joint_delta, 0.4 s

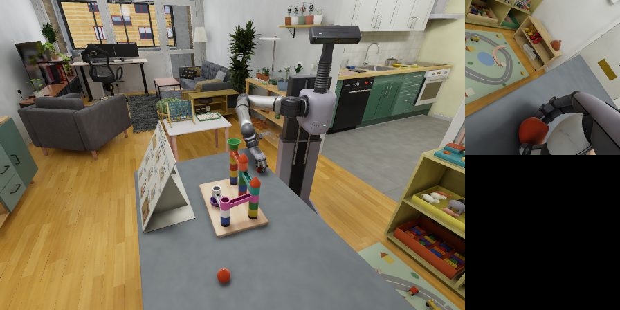R joints 91 133 73 133 -80 -46 -36, 266 -349 23, 0 1 -100, 89 45 0, 34, tips 13 15 104, 20 61 105, 5 61 106, -8 34 55. Torso joints 723. Base. Camera 1197 -569 636, -87 7 -49, 9 100 0

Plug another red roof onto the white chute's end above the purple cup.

R498499498499495502501482t501523495i499490498m500490496r500500498 B500500500
